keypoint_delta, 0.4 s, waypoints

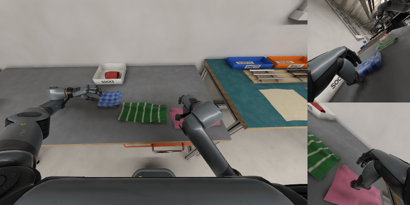R 159 460 317, 1 98 19, -1 -19 98, 58, tips 17 10 124, 27 85 125, 6 84 125, -16 84 121. L -383 529 463, 61 77 19, -74 64 -21, 39, tips 17 -19 124, 26 -75 125, 6 -75 124, -15 -75 121. Base. Head 0 52. Camera 1362, 0 79 62, 100 0 0

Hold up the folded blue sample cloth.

R500500500500499504500501495t500500500i500500500m500499500r500500500 L562484516385525469417573479t499502500i500499500r500500500 B500500500 E500500
